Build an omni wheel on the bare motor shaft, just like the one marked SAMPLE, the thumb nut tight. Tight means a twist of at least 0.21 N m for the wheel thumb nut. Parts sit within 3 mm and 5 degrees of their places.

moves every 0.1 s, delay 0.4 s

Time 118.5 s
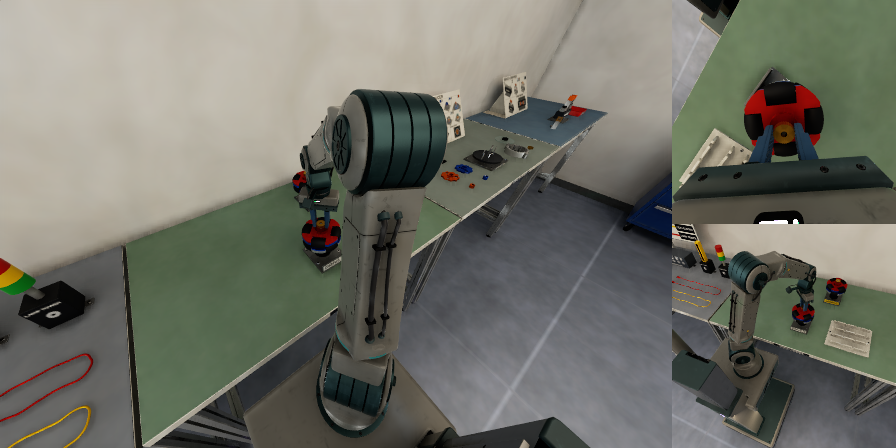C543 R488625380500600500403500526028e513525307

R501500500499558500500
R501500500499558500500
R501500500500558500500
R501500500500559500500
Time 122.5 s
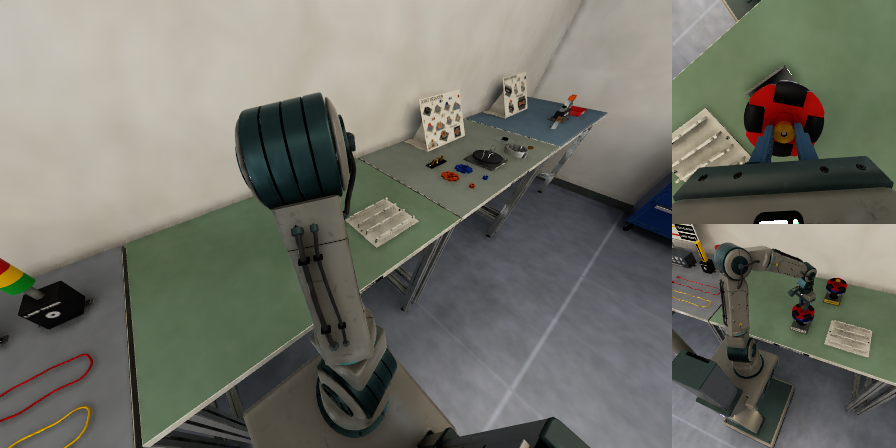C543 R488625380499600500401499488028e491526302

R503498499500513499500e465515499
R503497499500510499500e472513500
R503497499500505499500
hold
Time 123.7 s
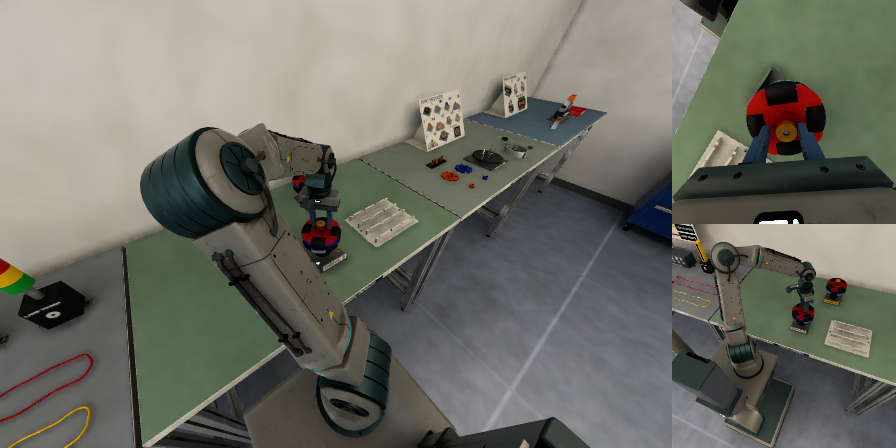C543 R489625380500600500402500520039e466534301

R501500500499443499500
R500500501500442500500
R499500500500442500500
R500500500500442500500
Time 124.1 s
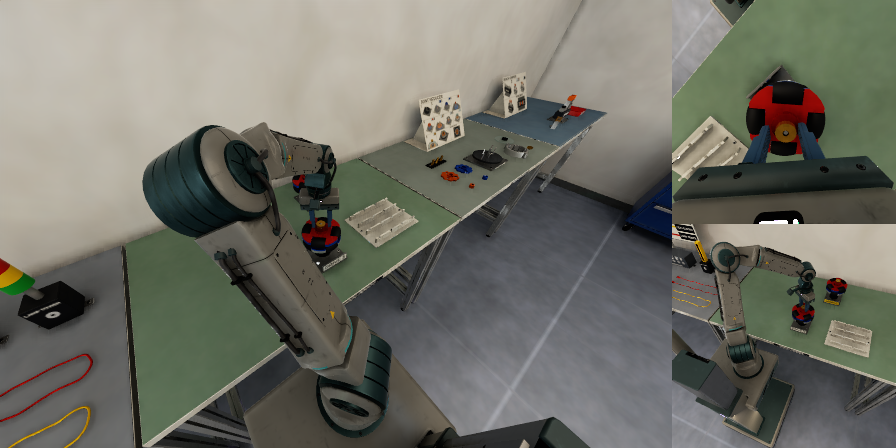C543 R489625380500600500401500488039e468533301

R499500500499442499500
R500500500499442499500
R500500500500442500500
R500500500500443500500
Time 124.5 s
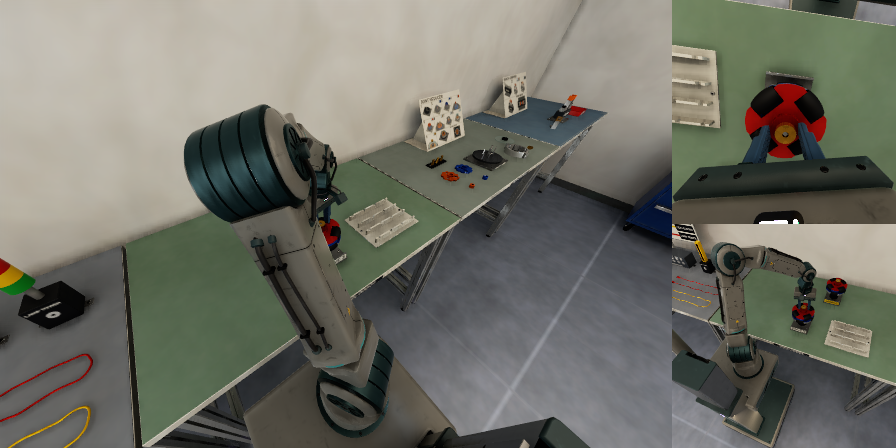C543 R488625380500600500443500418039e479528301

R500500500500443500500
R500500500499442499500
R500500500499442499500
R500500500500442500500
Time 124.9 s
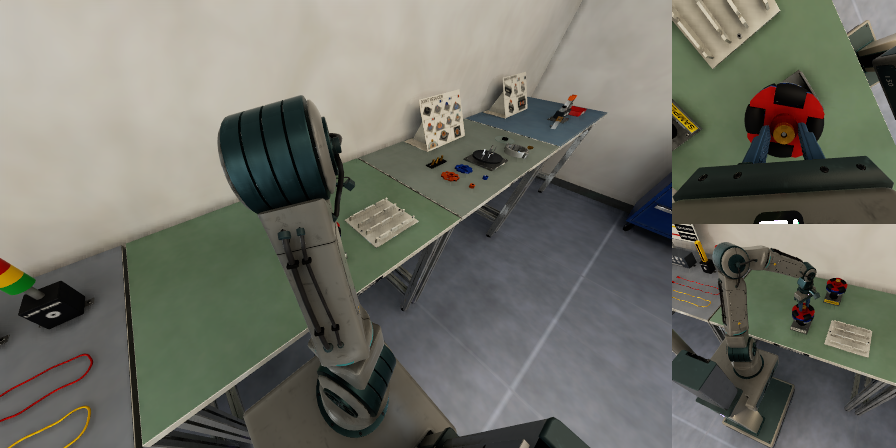C543 R488625380500600500523500403039e487526302

R500500500500442500500
R500500500499442499500
R500500500499442499500
R500500500500442500500
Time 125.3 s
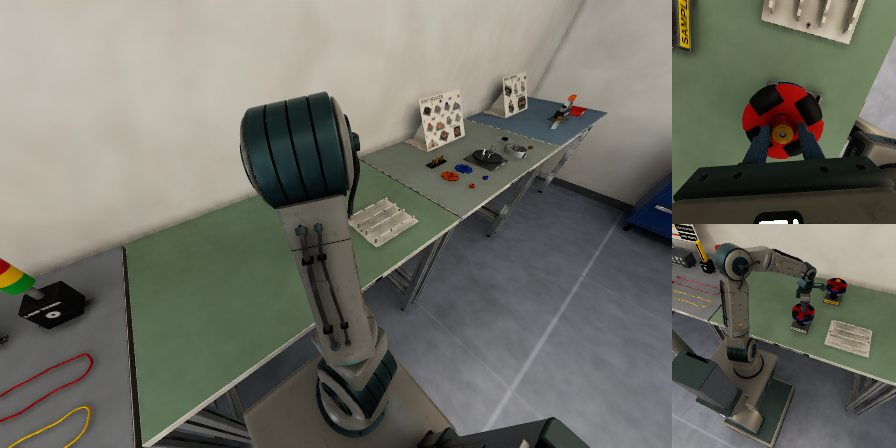C543 R488625380500600500587500451039e492525302

R501499500500442500500
R500500500500442499500
R499500500500442499500
R500500500500442500500
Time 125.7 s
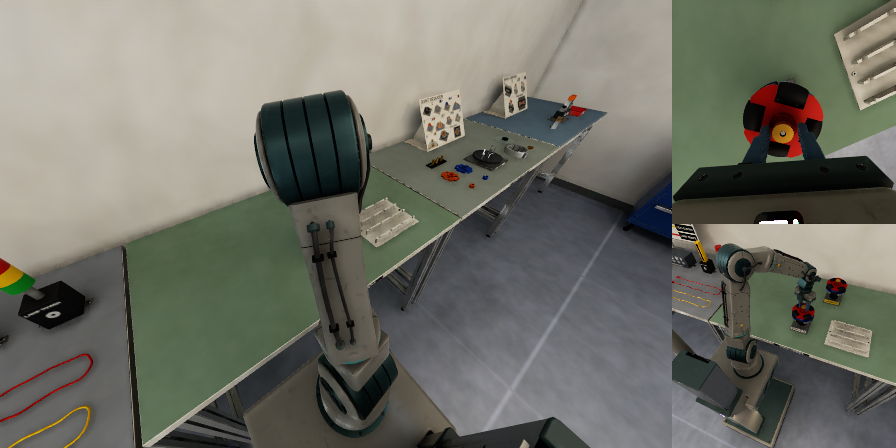C543 R488625380500600500595500532039e495525303

R501500500500442500500e501500500
R500500500500442499500
R499500499500442499500
R500500500500442500500
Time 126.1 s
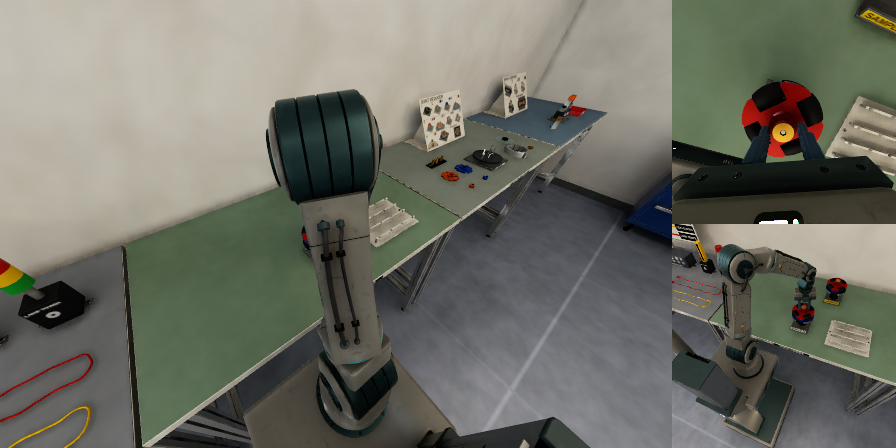C543 R488625380500600500539500592039e497525303

R501500500500442500500
R500500500500442499500
R500500500500442499500
R500500500500453500500
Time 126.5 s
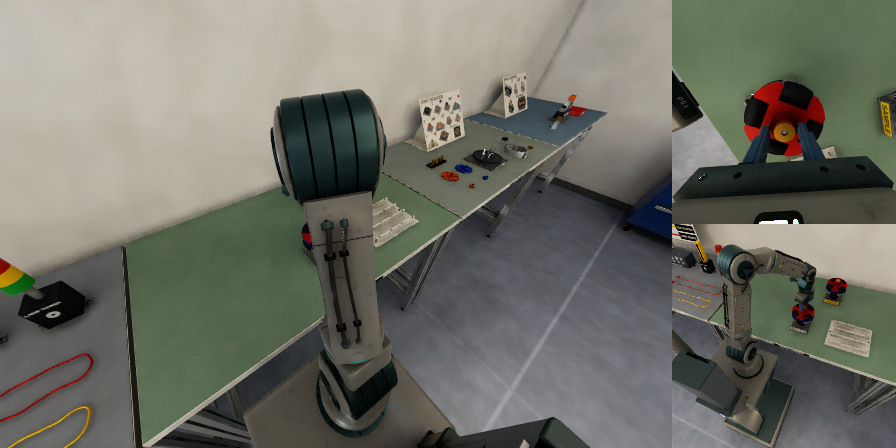C543 R488625380500600500458500591039e498525303

R500500500500472500500
R500500500500485500500
R500500500500490500500
R500500500500491500500
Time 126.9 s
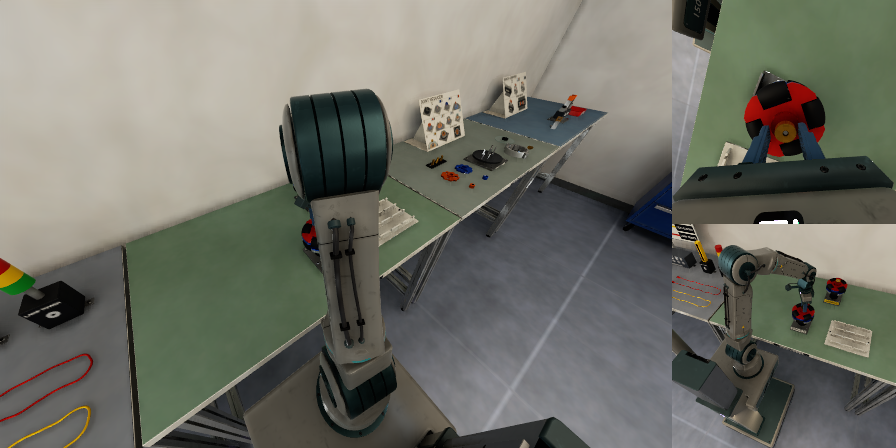C543 R488625380500600500405500530039e500524304

R500499500500492500500
R500500500500491500500
R500501500500491500500e508500503
R500501500500491500500e515500504
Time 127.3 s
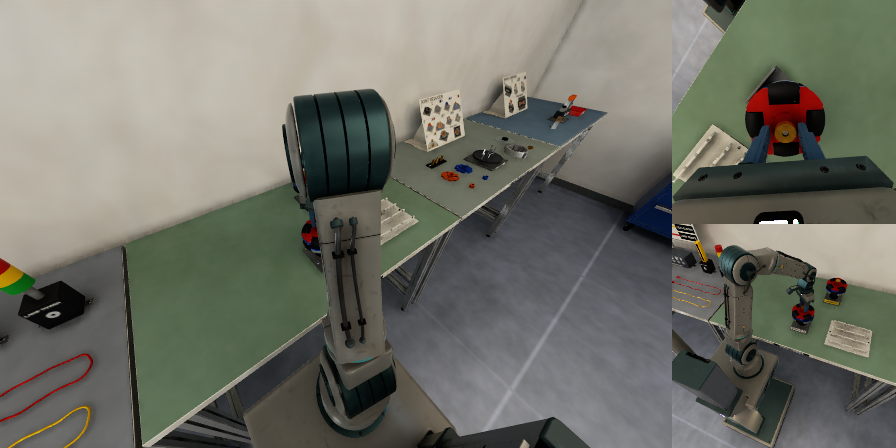C543 R488625380500600500400500508039e501524304

R501500500500491500500e520500505
R500499500500491500500e521501505
R499500500500491500500e522502506
R499499500500492501500e522502506
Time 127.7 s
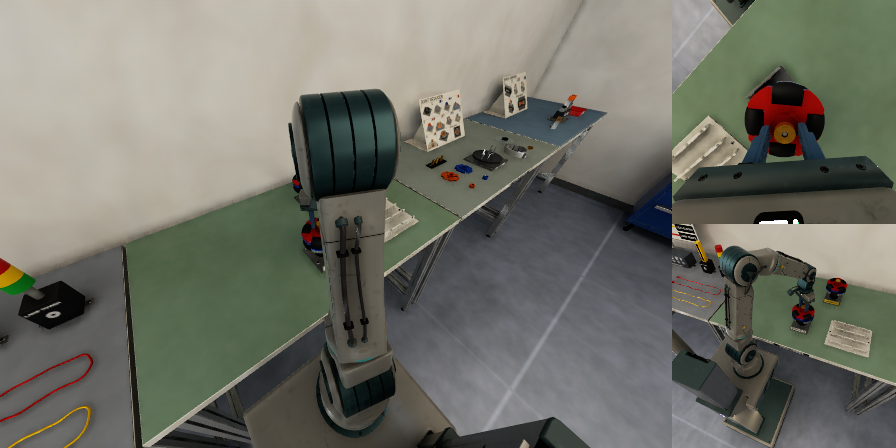C543 R488625380500600500400500495039e502524304

R500499500500494501500
hold
hold
R499500500500501500476
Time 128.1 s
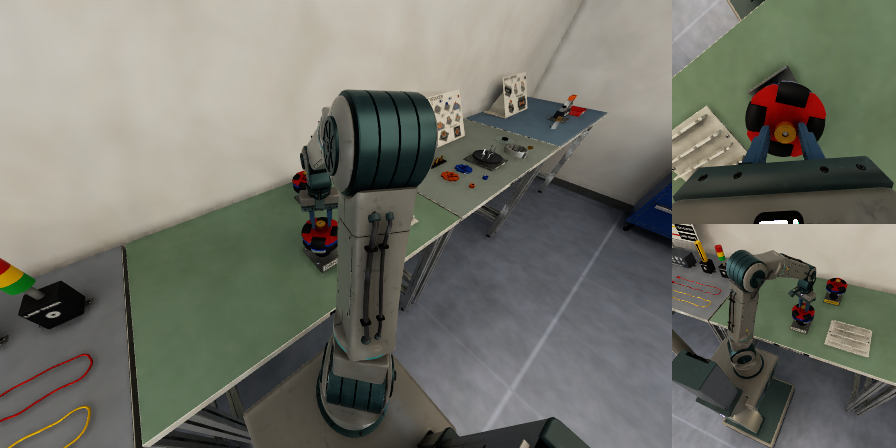C543 R488625380501600500402501482039e510525306

hold
R500500500500500500500
hold
R501500500500502500500
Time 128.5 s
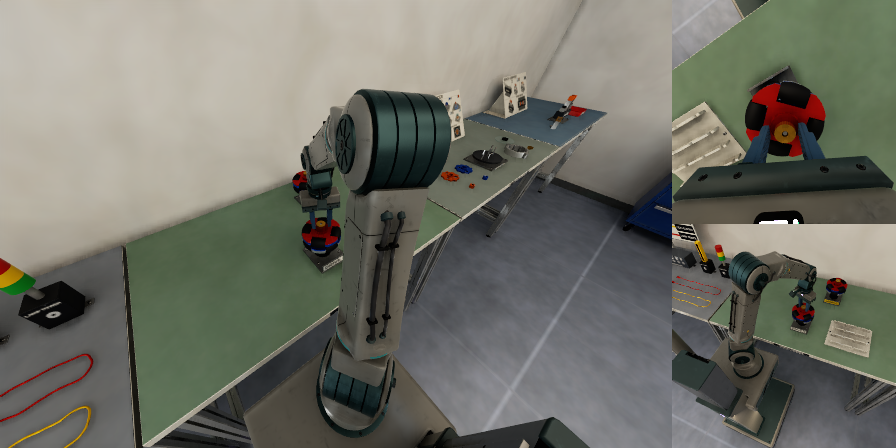C543 R488625380500600500402500478039e514525307

R501500500500521500500
R501500500500543500500
R501500500500555500500
R501500500499558500500
R502500500499559501500
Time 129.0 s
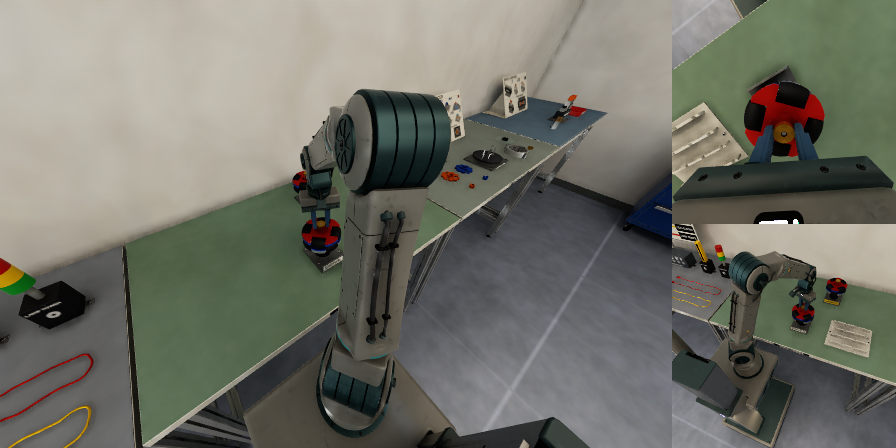C543 R488625380500600500402500479029e514525307

R502500500500559501500
R502500500500558500500
R502500500500558500500e499500499
R502500500500559500500
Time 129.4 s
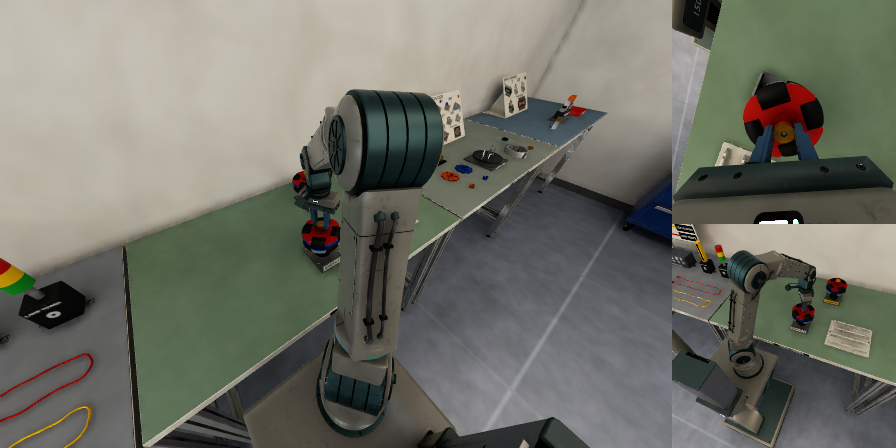C543 R488625380500600500412500547029e512525306

R502500500500559500500
R502499500500559500500
R502499500499558500500
R502499500499558500500
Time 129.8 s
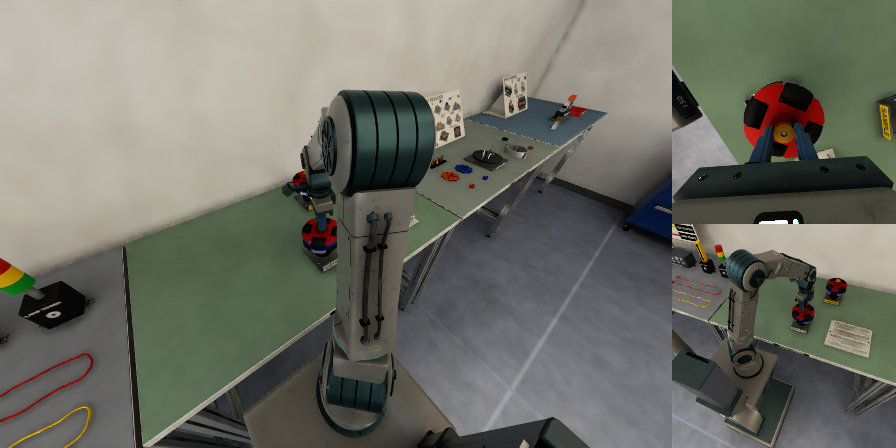C543 R488625380500600500476500597029e510525306

R502499500500558500500
R502499500500559500500
R502499500500559500500
R502499500500559501500
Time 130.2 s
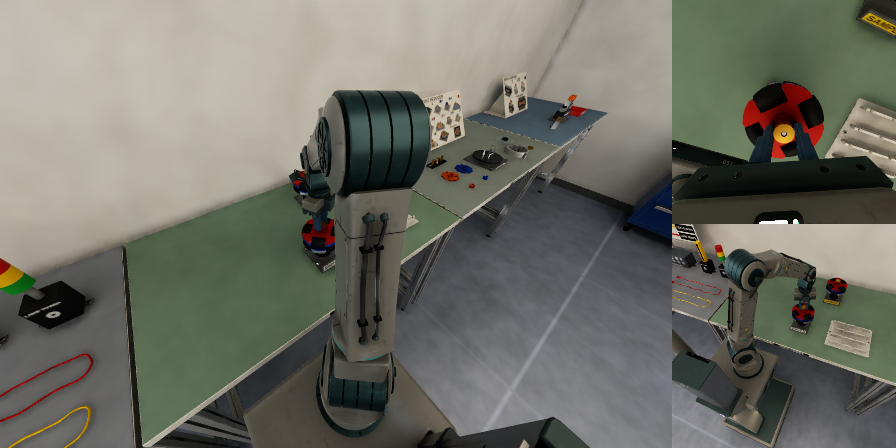C543 R488625380500600500556500583029e509525306

R502499500500558501500
R502499500500558501500
R502499500500559501500
R502499500500559500500
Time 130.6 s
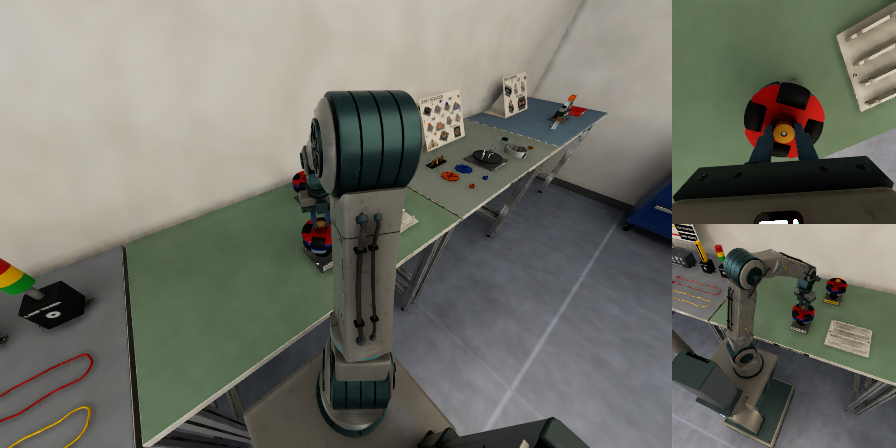C543 R488625380500600500599500514029e507524305

R502499500500559500500
R502499500500558500500e501500499
R502499500500558500500
R502499500500558500500
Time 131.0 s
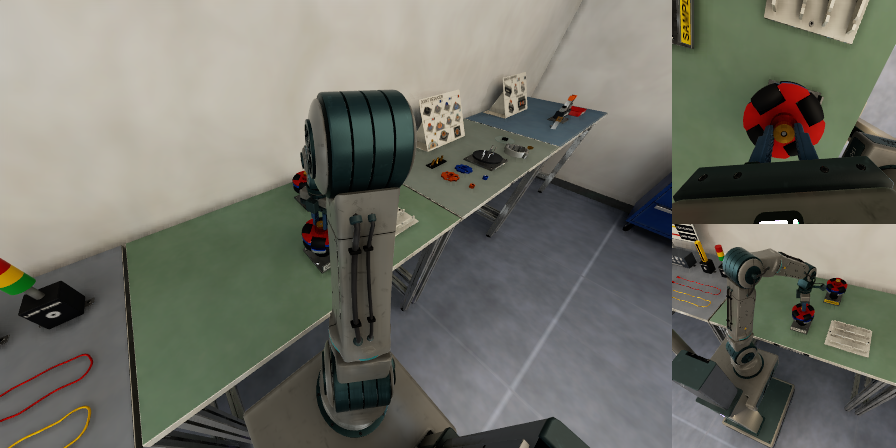C543 R488625380500600500577500436029e506524305

R502499500500559500500
R502499500500559500500
R502499500500556500500
R502499500500541500500
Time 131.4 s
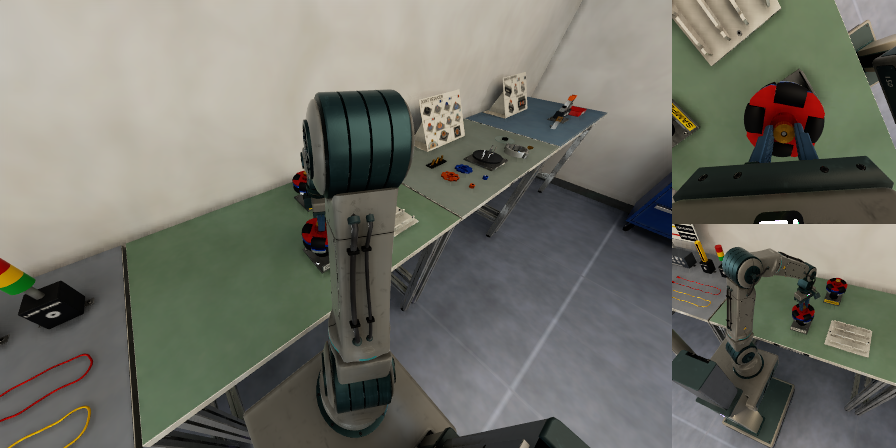C543 R488625380500600500504500400029e505524305

R502499500500523500500
R502499500500512500500
R502499500500510500500
R502499500500510500500
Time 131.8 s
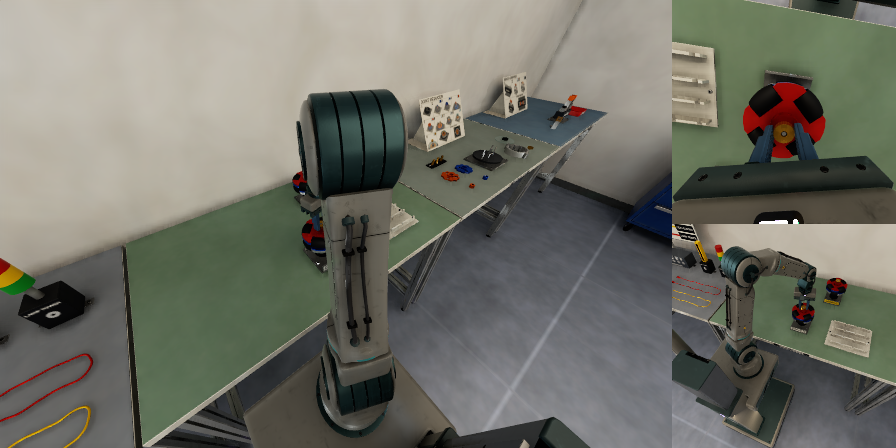C543 R488625380500600500429500430029e504524305

R502499500500509500500
R502499500500509500500
R502499500500510500500
R502499500500510500500
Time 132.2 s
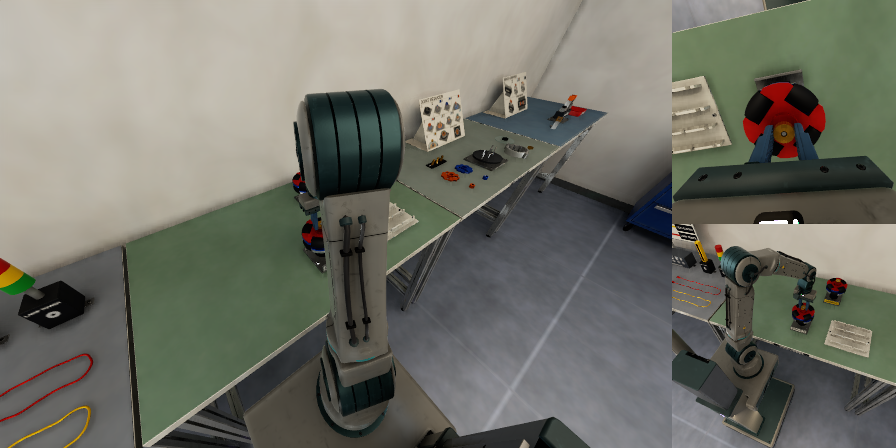C543 R488625380500600500413500450029e503524304

R502499500500509500500e494500498
R502500500500509500500e486500498
R502499500500510500500e480501496
R502499500500511500500e474502495
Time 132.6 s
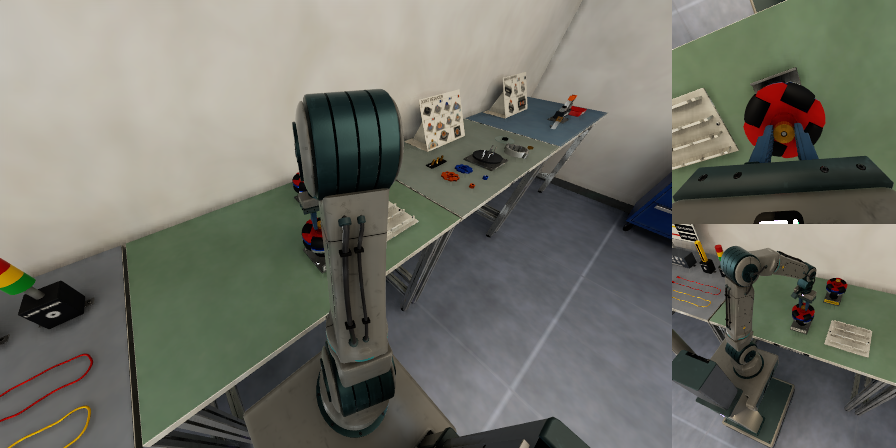C543 R488625380500600500407500463029e503524304

R502499500500512500500e470504495
R502499500500513499500e467506495
R502499500500513499500e467507496
R503498500501513499500e467508496
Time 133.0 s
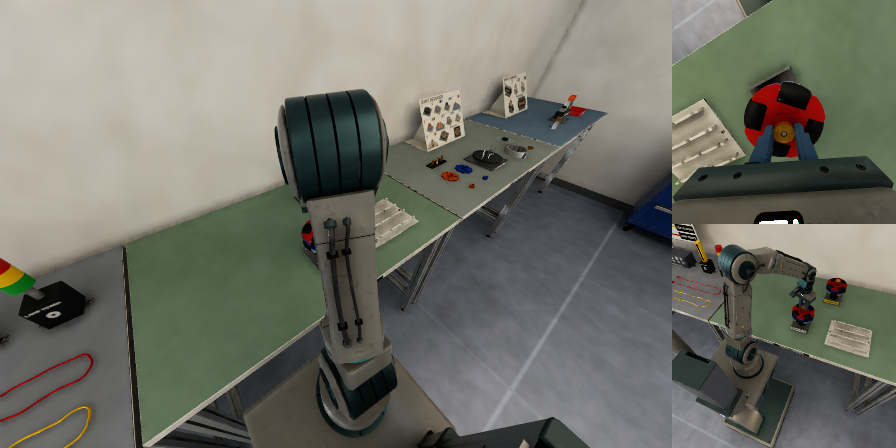C543 R488625380500600500403500476029e498525304

R503498500501513499500e466510497
R503498500500513499500e466512498
R503498500500513499500e465514500
R503498500500512499500e467515500
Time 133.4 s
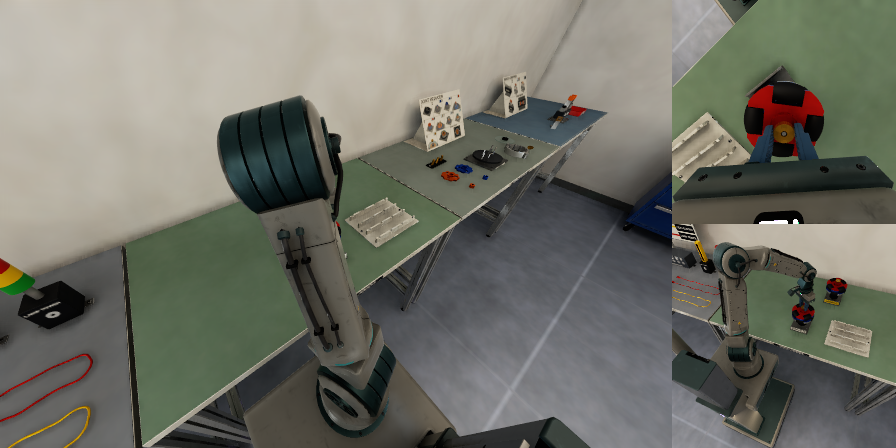C543 R488625380499600499400499494029e485527302

R503497500500508499500
hold
hold
R503497500500500499510
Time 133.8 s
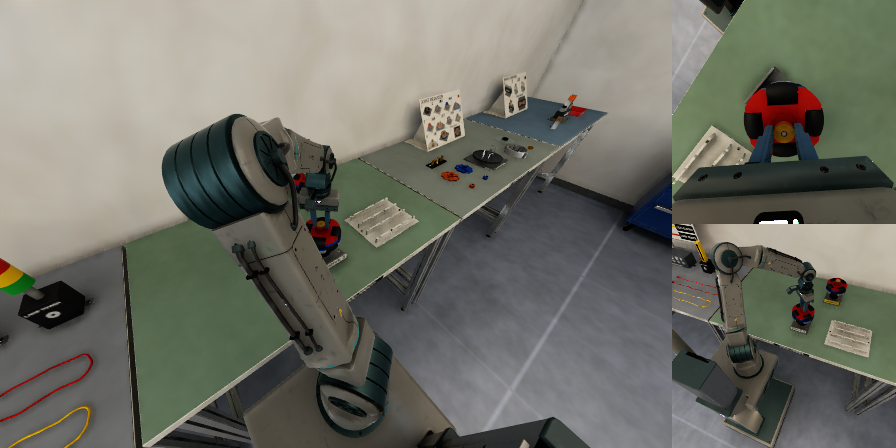C543 R488625380499600500401499513029e472531301

hold
R501498500
hold
R499501500500494500500e497502499
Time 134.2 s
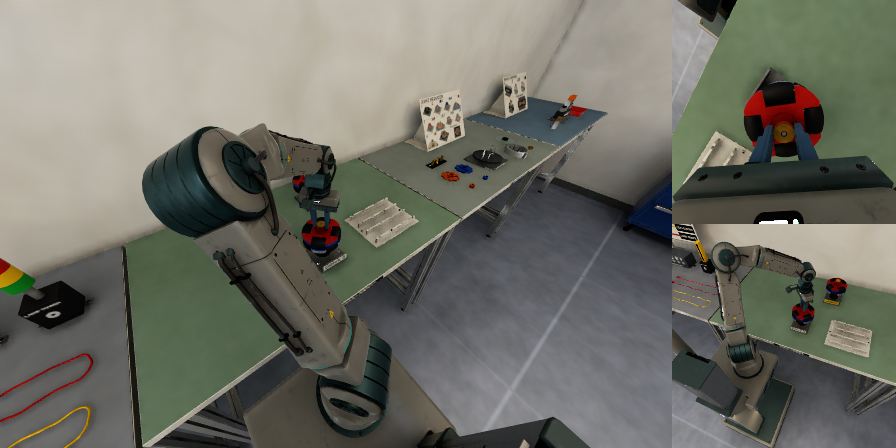C543 R488625380499600500402499520029e467534301

R500500500500474500500e501499499
R500500500500454499500
R501500500500444499500
R501500500500442500500
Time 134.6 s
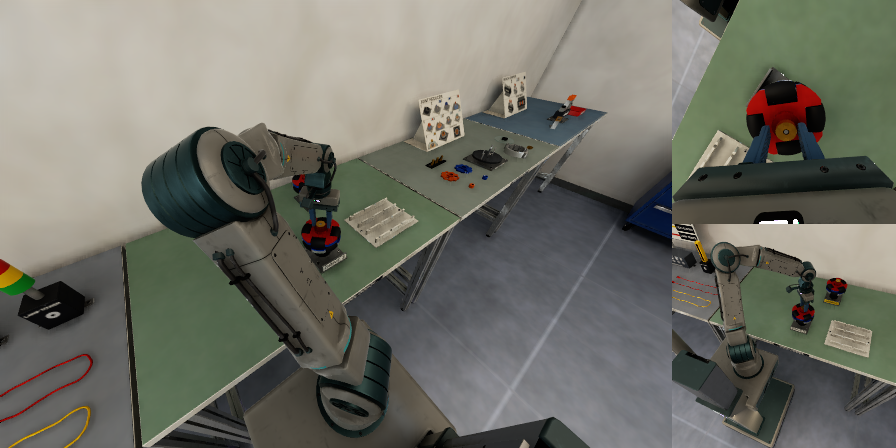C543 R488625380500600500402500520039e467534301

R500500500499442500500
R499500500499442500500
R500500500500442499500
R500500500500442500500
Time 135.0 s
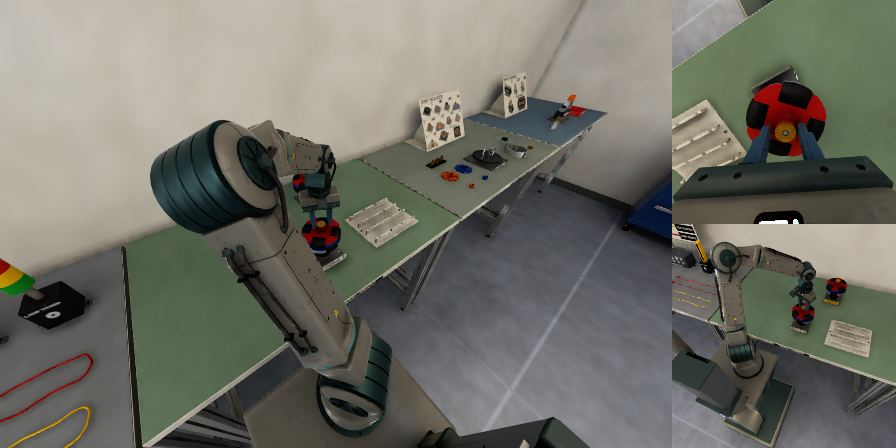C543 R488625380500600500406500466039e472531301

R500500500500443500500
R500500501500443500500
R500500500500442499500
R500499500499442499500
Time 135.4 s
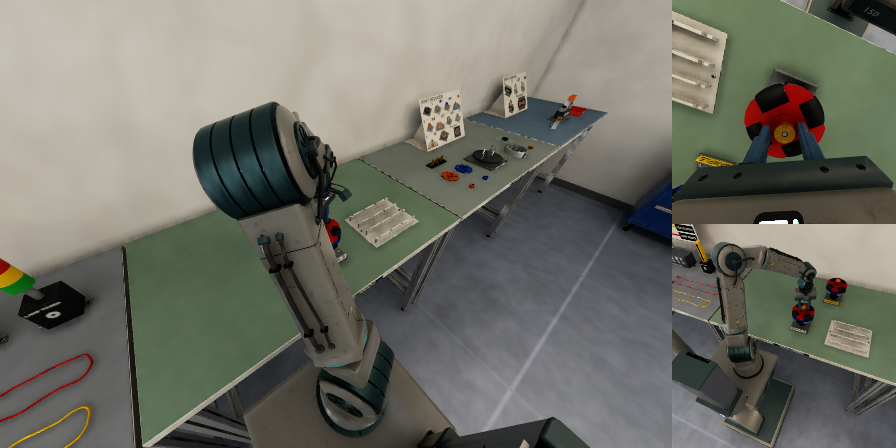C543 R488625380500600500463500407039e483527301

R500500500499442499500
R500500500500442500500
R500500500500442500500
R500500500499442499500
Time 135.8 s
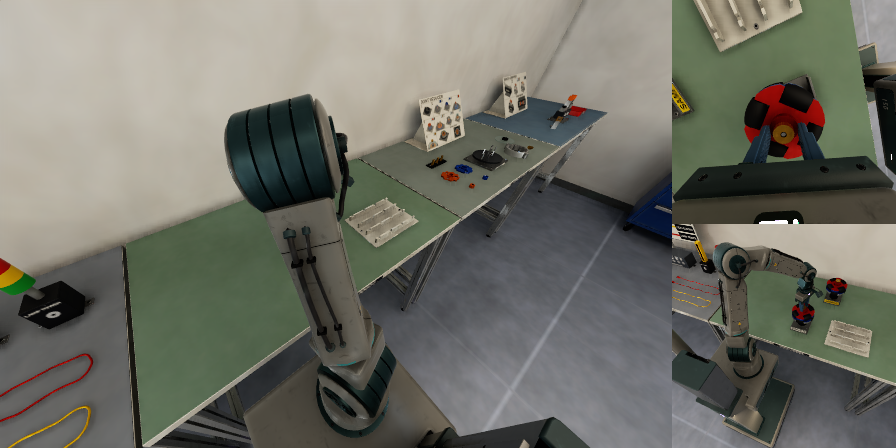C543 R488625380500600500544500410039e489526302

R500500500499442499500
R500500500500442500500
R500500499500442500500
R500500500500442499500
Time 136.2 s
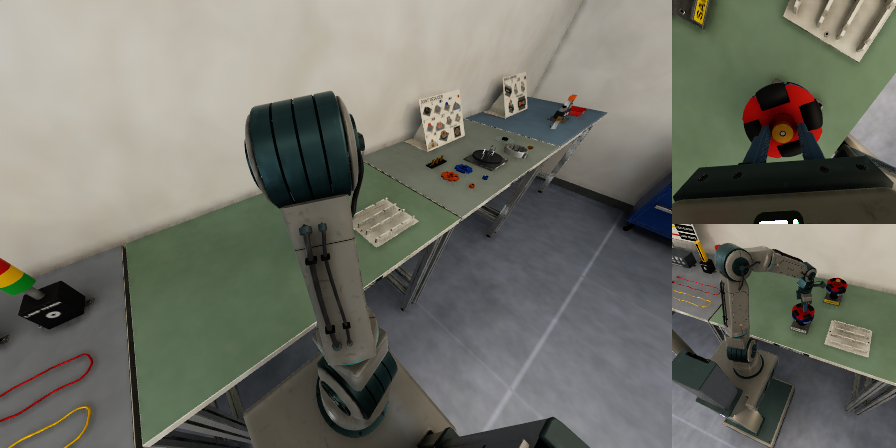C543 R488625380500600500596500473039e493525303

R500500500500442499500
R500500500500442500500
R500500500499442500500
R500500500500442499500
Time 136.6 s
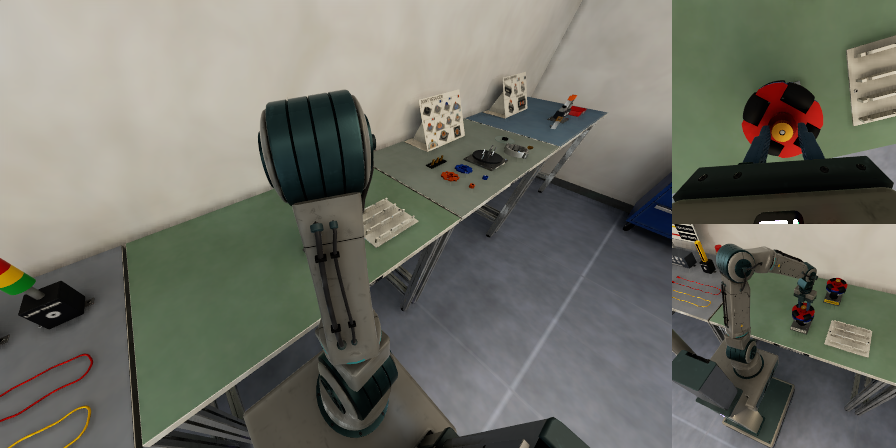C543 R488625380500600500585500553039e496525303

R500500500500442499500
R500500500500442500500e500500500
R500500501500442500500
R500500500500442499500
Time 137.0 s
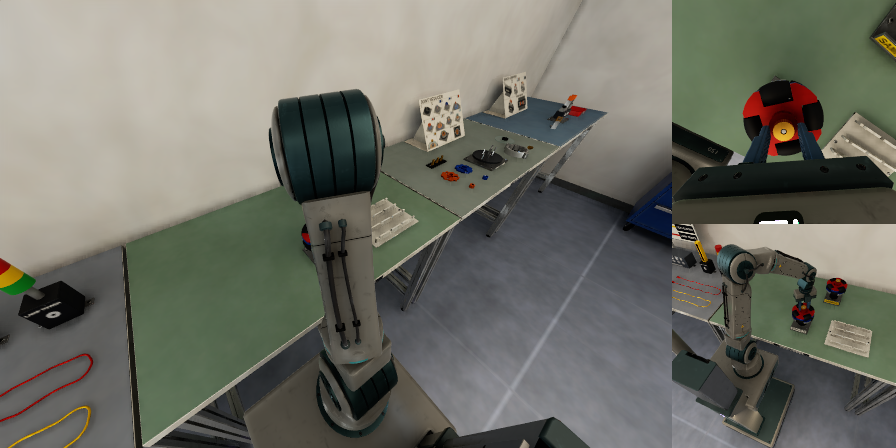C543 R488625380500600500517500599039e498525303

R501500499500443499500
R500500500500447500500
R499500500500463500500
R500499500500480500500
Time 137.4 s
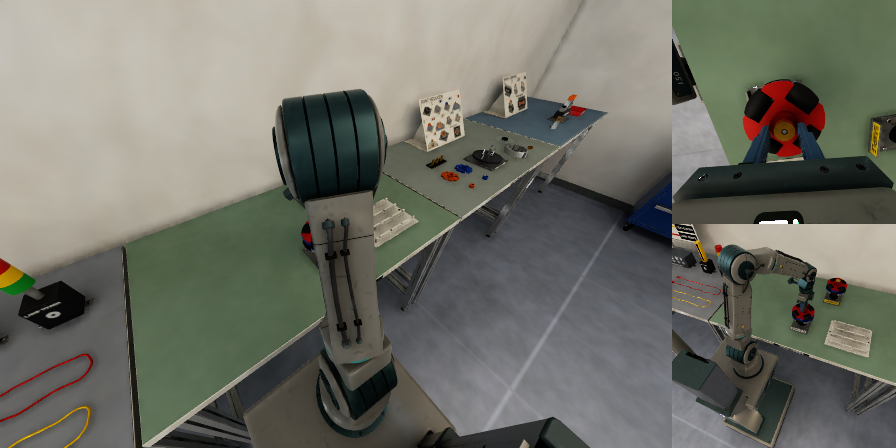C543 R488625380500600500438500579039e499525304

R500499500500489500500
R500500500500491500500
R500500500500492500500
R500500500500492500500
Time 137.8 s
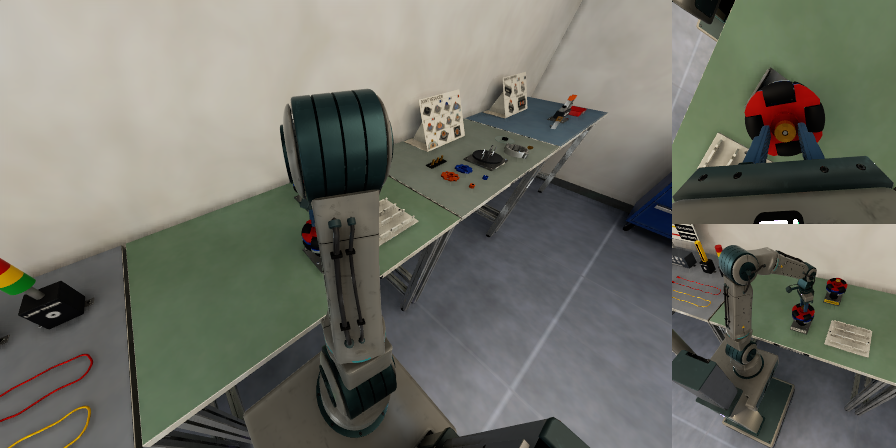C543 R488625380500600500402500519039e500524304

R500501500500491500500e506500502
R500501500500491500500e513500504
R501500500500491500500e518500505
R500499500500491500500e521501505
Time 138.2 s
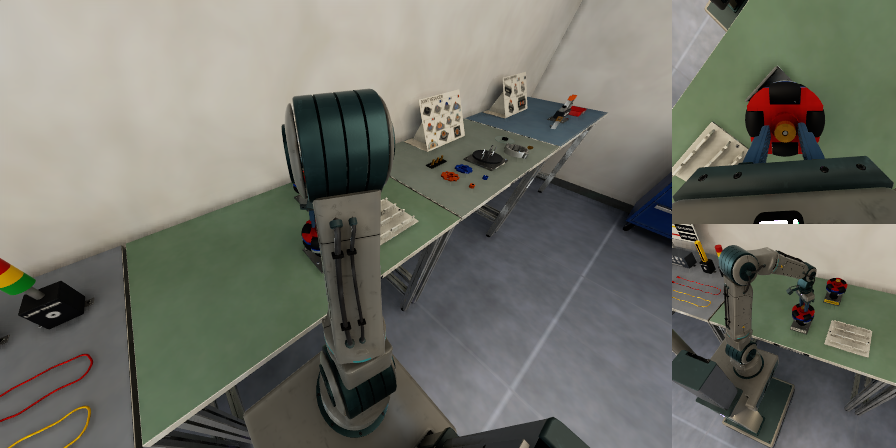C543 R488625380500600500400500504039e501524304

R500500500500491500500e522502506
R500500500500491501500e523502506
R500499500500493501500e518502504
hold
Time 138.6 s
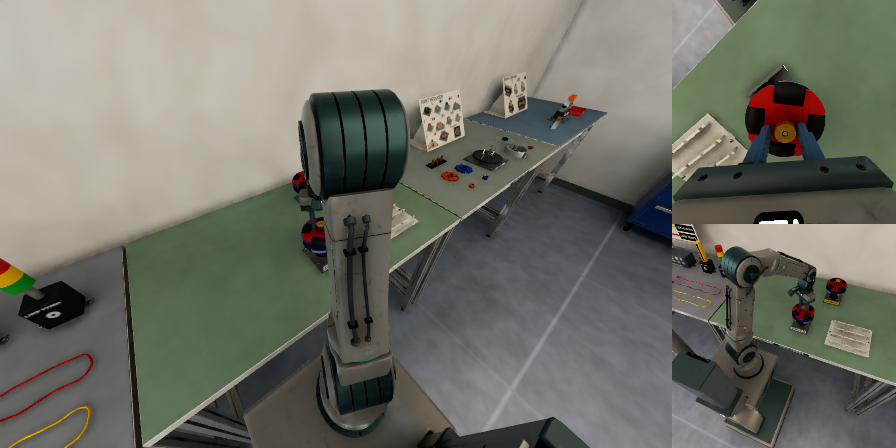C543 R488625380500600500400500491039e505524305

hold
hold
R499500500500500500476
hold
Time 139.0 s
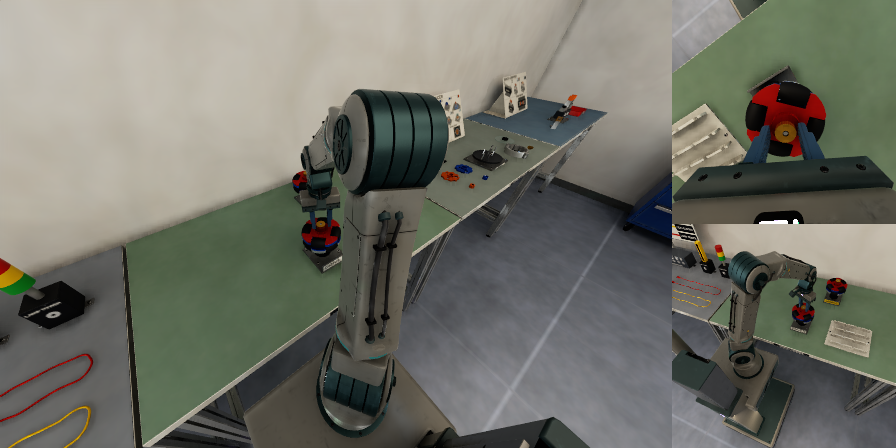C543 R489625380500600500402500479039e514525307

hold
hold
R501500500500512500500
R501500500500534500500
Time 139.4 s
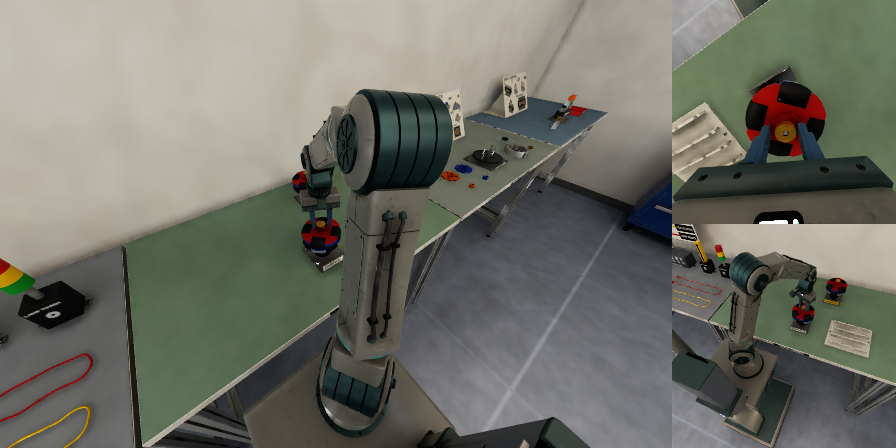C543 R488625380500600500402500478039e514525307

R501500500500552501500
R501500500500558501500
R502500500500558501500
R502500500500558501500
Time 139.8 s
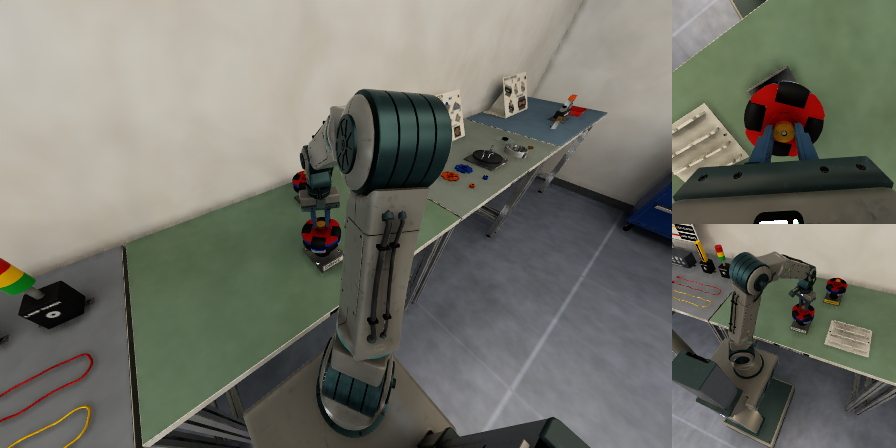C543 R488625380500600500401500484029e514525307

R502500500500558501500
R502500500500559500500
R502500500500559500500
R502500500500558500500
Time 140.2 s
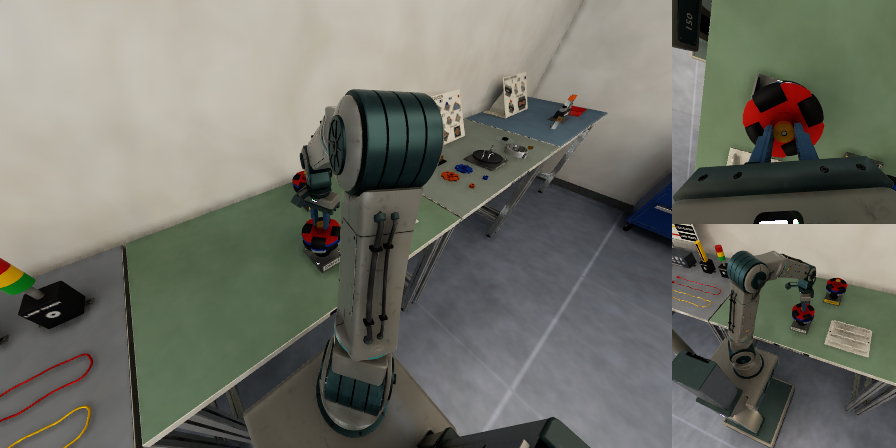C543 R488625380500600500418500558029e512525306

R502500500500558500500
R502500500500558501500
R502500500500559501500
R502500500499559500500
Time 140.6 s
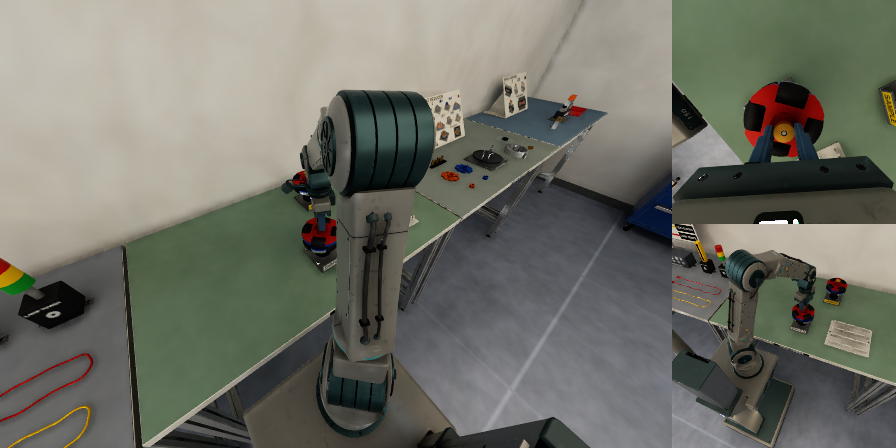C543 R488625380500600500489500599029e510525306

R502499500499558500500e500500501
R502499500499558501500
R502499500500559501500
R502499500500559500500
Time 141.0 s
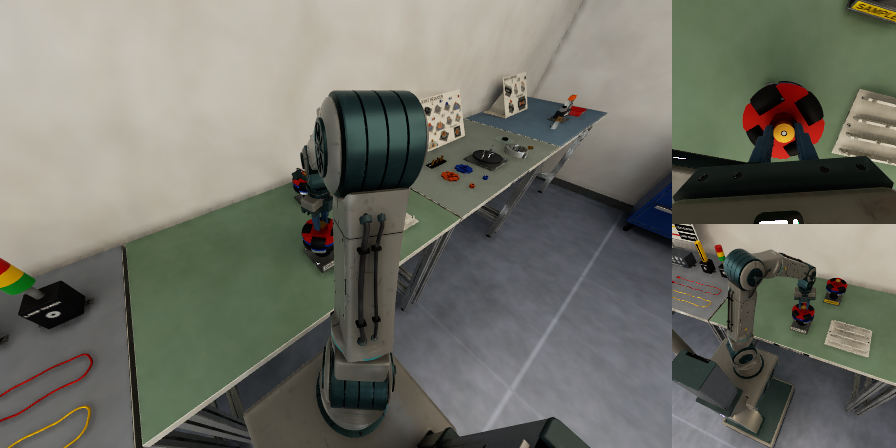C543 R488625380500600501566500575029e508524305

R502499500500558500500
R502499500500558500500
R502499500500558501500
R502499500500559501500
